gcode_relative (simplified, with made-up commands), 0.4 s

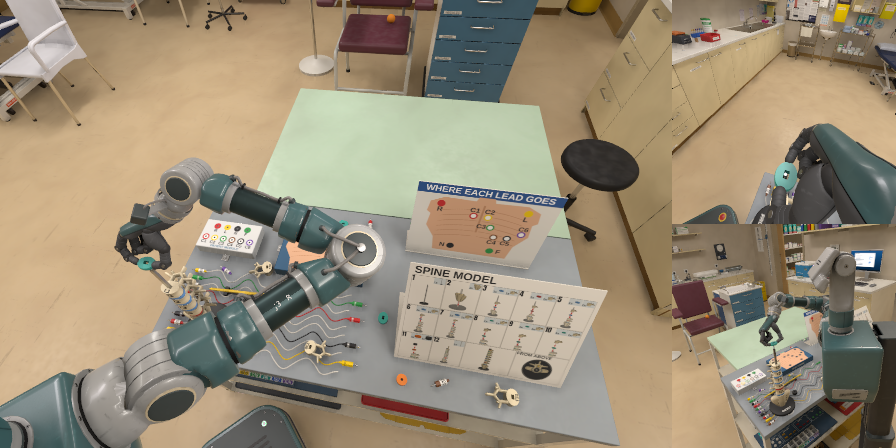R 322 -173 379, -33 38 -86, 73 68 2, 19, tips 17 23 107, 17 69 108, 6 45 64, -10 43 56, -22 42 51. Base. Camera -174 -336 969, 50 -29 -82, -55 -83 -5

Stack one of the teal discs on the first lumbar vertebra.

G91 G1 X-0.7 Y0.2 Z-16.4 A0.0 B0.0 C0.0 S3.4
M100 (thumb) 0.2 -1.1 0.1
M100 (index) -0.4 0.5 -0.4
M100 (middle) 0.0 0.0 1.1
M100 (little) -0.4 -1.0 1.1
